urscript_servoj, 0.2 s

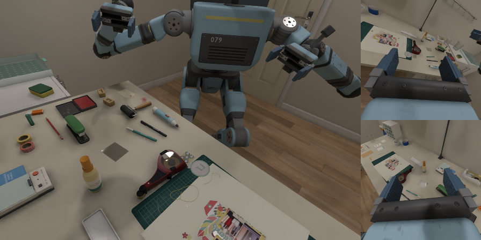R joints 1 67 31 139 -128 66 29, 473 -461 363, 97 4 -26, 7 -99 12, 94. L joints 56 43 -49 130 42 -41 -132, 536 84 303, 61 -78 -12, -74 -62 27, 94. Torso joints 150. Camera 1094 -244 493, -79 2 -61, -2 100 6
servoj([0.0130, 1.1671, 0.5360, 2.4189, -2.2378, 1.1520, 0.4993]) # right
rq_move(0) # right
servoj([0.9714, 0.7521, -0.8635, 2.2620, 0.7416, -0.7096, -2.2972]) # left
rq_move(0) # left
set_torso([0.150])

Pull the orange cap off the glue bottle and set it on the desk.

servoj([0.0164, 1.1751, 0.5224, 2.4130, -2.2259, 1.1392, 0.4898]) # right
